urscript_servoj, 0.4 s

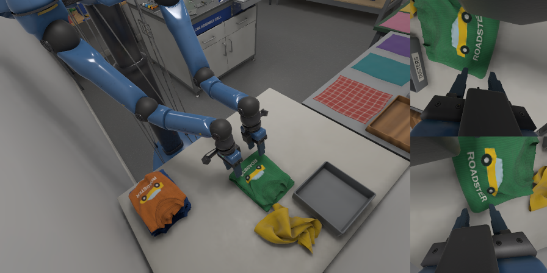R joints -26 36 60 -5 -86 -65, 637 29 67, 21 0 -98, 98 0 21, 48. L joints -6 25 80 -1 -92 -85, 629 167 68, 21 0 -98, -98 0 -21, 48. Torso joints 691. Base. Camera 943 -209 796, -56 28 -78, 61 78 -16
servoj([-0.4459, 0.6363, 1.0534, -0.0874, -1.4952, -1.1284]) # right
rq_move(126) # right
servoj([-0.0985, 0.4371, 1.3885, -0.0261, -1.6108, -1.4748]) # left
rq_move(124) # left
set_torso([0.691])
set_base([0.000, 0.000, 0.0000])

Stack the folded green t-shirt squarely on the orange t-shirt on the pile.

servoj([-0.4530, 0.6215, 1.0661, -0.0883, -1.4959, -1.1217]) # right
servoj([-0.0970, 0.4173, 1.4063, -0.0238, -1.6123, -1.4754]) # left
